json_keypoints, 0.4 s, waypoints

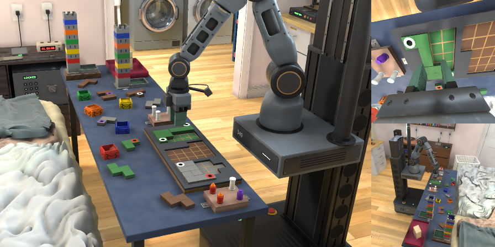R 376 -133 71, 0 0 -100, 0 100 0, 33. Base. Camera 909 1170 707, -36 -83 -42, -92 38 3
{"arm": {"points": [376.1, -132.6, 191.0, 376.3, -159.3, 71.0, 376.4, -106.0, 71.0]}, "base": [0.0, 0.0, 0.000]}

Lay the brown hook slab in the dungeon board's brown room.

{"arm": {"points": [377.1, -131.5, 191.0, 377.6, -158.2, 71.1, 377.2, -105.0, 71.0]}, "base": [-9.2, -0.5, 0.116]}
